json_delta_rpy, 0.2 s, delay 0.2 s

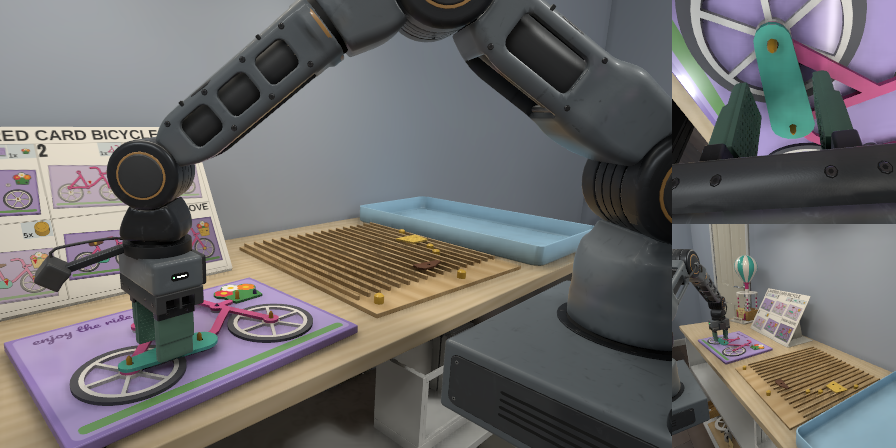R 406 410 44, 1 0 -100, 100 6 1, 44. Base. Camera -81 584 291, 73 -65 -23, -66 -75 2

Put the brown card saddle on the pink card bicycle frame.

{"arm": {"position": {"x": 2.5, "y": -44.3, "z": 7.0}, "rotation": {"roll": -0.1, "pitch": 0.1, "yaw": -0.4}, "grip": 0.38}}
